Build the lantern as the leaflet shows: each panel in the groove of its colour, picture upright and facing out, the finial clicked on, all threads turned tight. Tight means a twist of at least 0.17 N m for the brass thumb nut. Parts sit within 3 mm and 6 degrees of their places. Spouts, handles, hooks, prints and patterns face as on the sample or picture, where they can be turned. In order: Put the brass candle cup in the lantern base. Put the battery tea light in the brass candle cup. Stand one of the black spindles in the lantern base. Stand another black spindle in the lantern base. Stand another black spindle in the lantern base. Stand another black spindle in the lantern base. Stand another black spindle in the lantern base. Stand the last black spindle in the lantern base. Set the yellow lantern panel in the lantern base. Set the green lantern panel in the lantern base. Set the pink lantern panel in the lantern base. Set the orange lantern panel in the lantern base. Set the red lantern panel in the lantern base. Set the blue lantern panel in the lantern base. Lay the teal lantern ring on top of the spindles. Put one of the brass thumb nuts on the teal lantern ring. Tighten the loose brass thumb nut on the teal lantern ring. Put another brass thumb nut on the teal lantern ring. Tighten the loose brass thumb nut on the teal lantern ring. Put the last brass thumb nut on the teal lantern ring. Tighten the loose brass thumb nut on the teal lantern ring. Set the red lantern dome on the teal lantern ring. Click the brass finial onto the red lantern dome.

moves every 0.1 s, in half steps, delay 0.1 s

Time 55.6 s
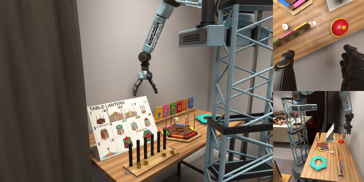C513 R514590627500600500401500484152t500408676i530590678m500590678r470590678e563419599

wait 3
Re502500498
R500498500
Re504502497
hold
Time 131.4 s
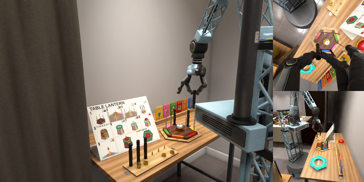C513 R590573548496600501406496534011t500481675i530595676m500515678r470595676e612418472

R507532507
R502518500
hold
hold
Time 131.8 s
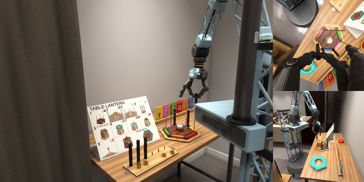C513 R593579551497600501406497534011t500481675i530595676m500515678r470595676e609420478

hold
hold
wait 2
R498502500
R498506500
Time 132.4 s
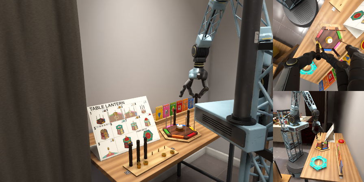C513 R593579551497600501406497534011t500481675i530595676m500515678r470595676e609420478

R496508499
R496510499
R496510499
R498510502
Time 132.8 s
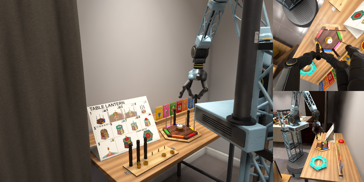C513 R592581551497600501406497534011t500481675i530595676m500515678r470595676e608421479

R498508502
R498508502
R500508500
R500508500
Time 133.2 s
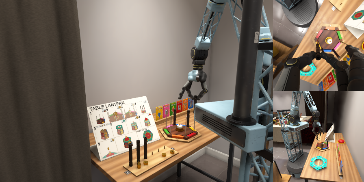C513 R592583551497600501406497534011t500481675i530595676m500515678r470595676e607421481

R500508500
R500508498
R500508498
R500504500
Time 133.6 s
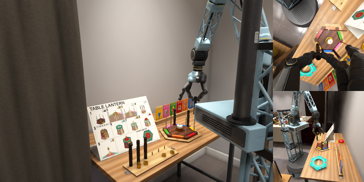C513 R592585551497600501406497534011t500481675i530595676m500515678r470595676e606422483

hold
hold
hold
R500516500
R500536500
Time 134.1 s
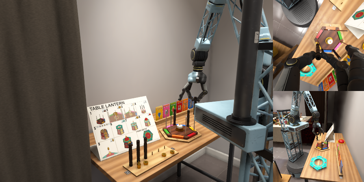C513 R592585551497600501406497534011t500481675i530595676m500515678r470595676e606422483

R500562500
R500578500
R500588500
R500588500
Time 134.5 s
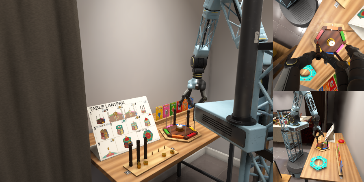C513 R592598551497600501406497534011t500481675i530595676m500515678r470595676e603426493

R502578500
R500564498
R500546498
R500530498
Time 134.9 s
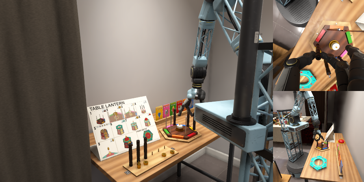C513 R592613551497600501406497534011t500481675i530595676m500515678r470595676e600435508

R500514500
hold
R500500500
hold
hold
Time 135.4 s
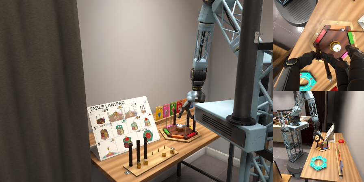C513 R592616551497600501406497534011t500481675i530595676m500515678r470595676e601437512

R500502500t500507497m500490496
Rt500501500m500499500
Rt500499500m500501500
Rt500499500
Rt500499500m500500499
Rt500499500m500501500
Rt500495500i500502499m500505500r500502499
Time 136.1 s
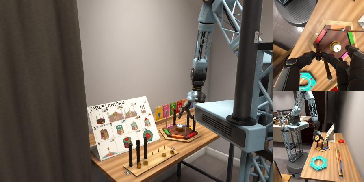C513 R592616551497600501406497534015t500479676i530595676m500517678r470595676e601438512

Rt500493500i500515492m500508500r500515492
Ri500520489m500506500r500517490
R500500500t500498500i500520488m500503500r500516490
R500490500t500501500i500516489r500514490
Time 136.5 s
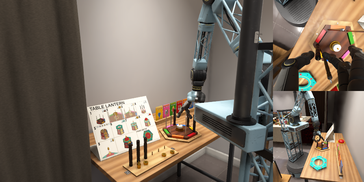C513 R592616551497600501406497534026t500474676i530606670m500523678r470606671e601438512

R500474500i500511491r500513490
R500456500t500501500r500510492
R500448498i500504496
R496448498t500498500m500502500
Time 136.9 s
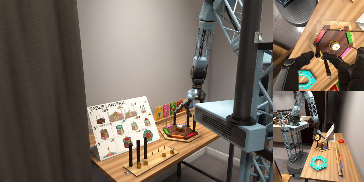C513 R592611551497600501406496534026t500474676i530622659m500524678r470622660e601435508

R491452493
R473458476m500502500r500501499e483476445
R447468457
R423480440t500499500
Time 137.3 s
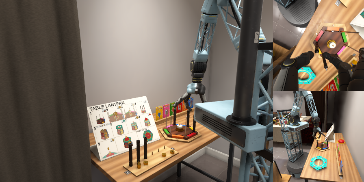C513 R590602549496600501406496534029t500473676i530624657m500525678r470624658e601429497

R410494430
R409504426
R407512424498500498500
R407514424
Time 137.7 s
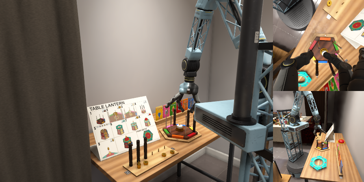C513 R573599536497600501406497534030t500472676i530624657m500526678r470624657e593426487

R407512425
R407512425
R409512426
R407512425500500500500
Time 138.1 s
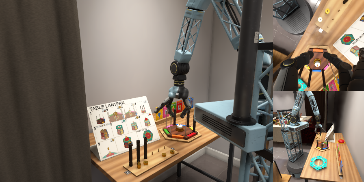C513 R555602521498600501406498534030t500472676i530624657m500526678r470624657e582427480

R407512425e442512450
R407512424e442514450
R409512424498500500500e446516451
R409510426e448516453
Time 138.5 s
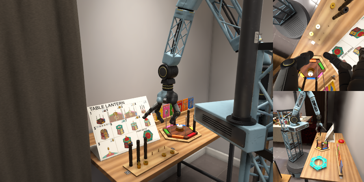C513 R536605505499600501406499534030t500472676i530624657m500526678r470624657e570430470

R409512426
R409510426
R416512431
R429508442
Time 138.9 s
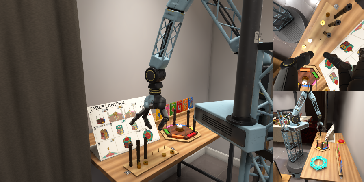C513 R518607490500600501406500535031t500472676i530624657m500526678r470625657e559434460

R449508457500500500500
R469504474
R487502488
hold
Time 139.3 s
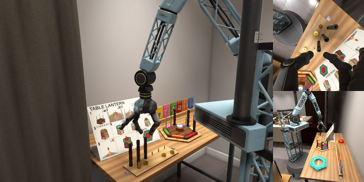C513 R507609481500600501406500535031t500472676i530624657m500526678r470625657e553437453

hold
hold
hold
hold
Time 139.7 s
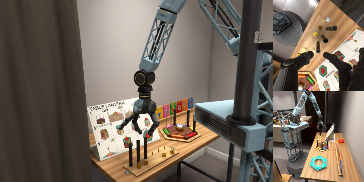C513 R507609481500600501406500535031t500472676i530624657m500526678r470625657e553437453

hold
R502514502498500500500
R502528502
R502538502
R500538500t500502500m500498500
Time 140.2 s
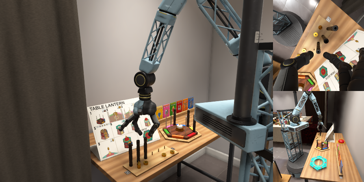C513 R507611481500600500406500535031t500472676i530624657m500526678r470625657e551438455

R502538498t500505500m500495500
R502534500m500495500
R500520500t500505500m500495500
R500506500t500505500m500495500
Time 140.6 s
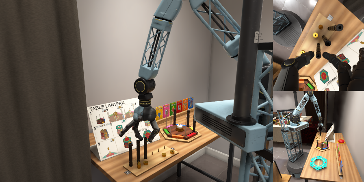C513 R507619481500600500406500535024t500475676i530624657m500522678r470625657e546443458

Rt500505500m500495500
Rt500505500m500495500
Rt500505500m500495500
Rt500502499i500500501m500495498
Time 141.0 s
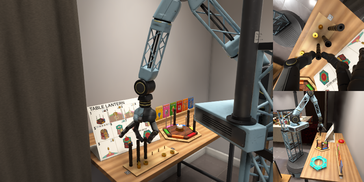C513 R507620481500600500406500535014t500480676i530624657m500518678r470625657e545443458

Rt500506497i500496504m500487494r500494505
Rt500511495i500493506m500480491r500493506
Rt500513495i500493506m500480491r500493506
Rt500513495i500492506r500492506
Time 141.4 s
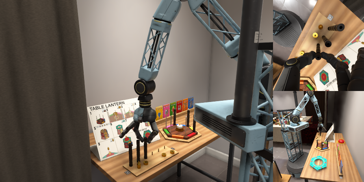C513 R507620481500600500406500535011t500481675i530622660m500515678r470621660e545443458

Ri500492506r500492506
R500490500i500492506r500492506
R500474500i500492505r500492505
R500460500i500492505r500492505
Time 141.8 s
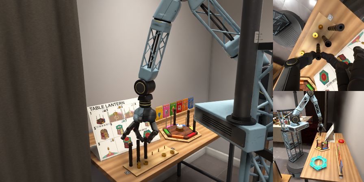C513 R507619481500600500406500535011t500481675i530612667m500515678r470612667e545443458

R500454500i500492505r500492505
R503450504i500492505r500492505e537470479
R507442511e545468482
R516434530e555464495
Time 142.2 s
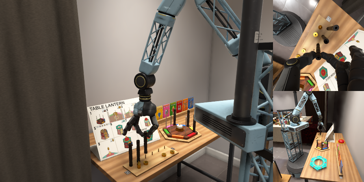C513 R507611481500600500406500535011t500481675i530603673m500515678r470603673e552438455

R527430558e563462510
R540436582e561466524
R548446597500500502500e554474533
R551458603
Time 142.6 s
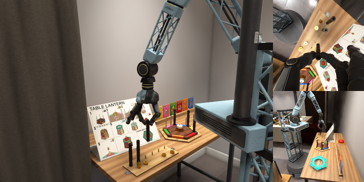C513 R512597491499600500406499535011t500481675i530600675m500515678r470599675e564431456

R553466606
R555470606
R553470606502500500500
R553468608
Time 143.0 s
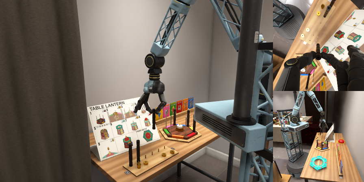C513 R522590512498600500406499534011t500481675i530600675m500515678r470599675e572427464

R553468608
R553470608502500500500
R553470606
R553470606502500502500
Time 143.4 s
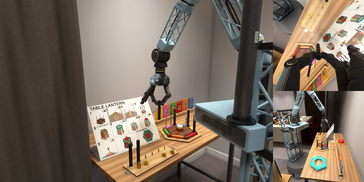C513 R532584533498600500406498534011t500481675i530600675m500515678r470599675e578427472

R555470606e514506536
R553474604
R546478597
R538490578
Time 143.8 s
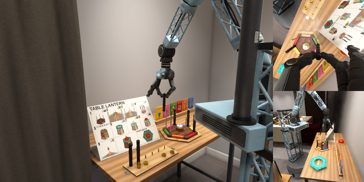C513 R543578555496600500406497534011t500481675i530600675m500515678r470599675e582428480

R527504554
R513510526502500500500
R503506508
R502502500
